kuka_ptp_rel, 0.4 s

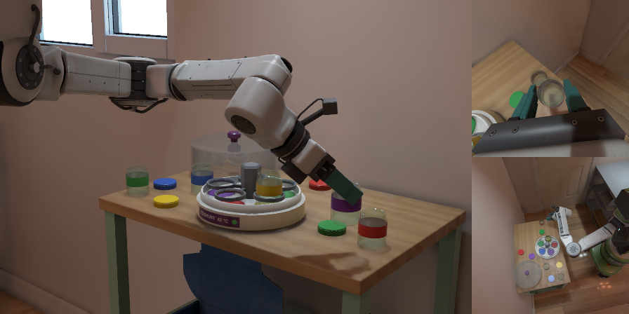R joints -20 79 88 117 -40 -70 119, 760 -350 126, 56 -49 -67, -65 -76 0, 51. Torso joints 377. Camera -212 -854 469, 77 59 -25, 61 -79 0

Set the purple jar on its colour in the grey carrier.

PTP_REL {A1 -12.03, A2 3.64, A3 -2.65, A4 6.07, A5 -6.39, A6 -0.13, A7 1.92}
GRIP(39.8)
